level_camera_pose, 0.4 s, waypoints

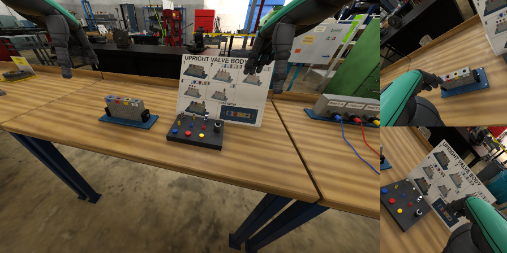R 157 90 292, 0 100 0, -11 0 99, 96, tips 15 -12 123, 21 106 124, 4 106 125, -13 107 122, -28 104 102. L -262 86 342, 0 100 0, 11 0 -99, 96, tips 15 12 123, 21 -106 124, 4 -106 125, -13 -107 122, -28 -104 102. Base. Head -6 27. Camera 386, 1 62 78, 100 -2 0
R539523323500600500489500599096t500500500i500500500m500500500r500500500l500500500 L435522336500600500511500401096t500500500i500500500m500500500r500500500l500500500 B500500500 E500500

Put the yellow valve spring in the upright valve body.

R538523323500600500489500599096 L434522336500600500511500401096 B519554477
